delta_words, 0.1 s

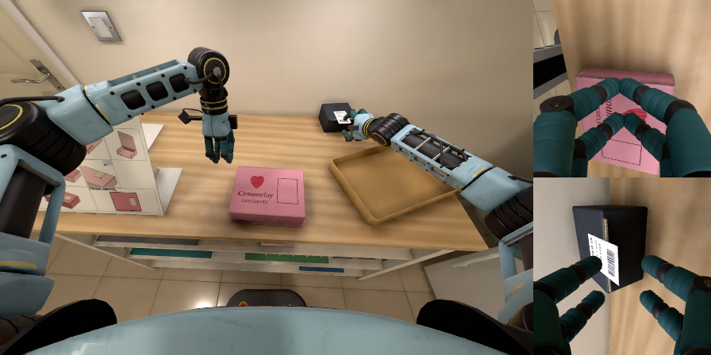R 317 462 574, -6 58 81, 4 82 -58, 33, tips 18 -25 131, 19 25 131, -19 25 131, -19 -25 131. L -123 393 348, -2 97 -24, 8 24 97, 0, tips 18 4 131, 19 -8 131, -19 -4 131, -19 8 131. Base. Head 0 54. Camera 556, 0 81 58, 100 0 0

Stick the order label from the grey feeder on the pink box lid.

R left 3 down 11 away 32 tipaway 0 close 13t500507498i500489497m500489497r500511497 L away 1 tipaway 0t500496498i500506498m500505498r500495498 B500500500
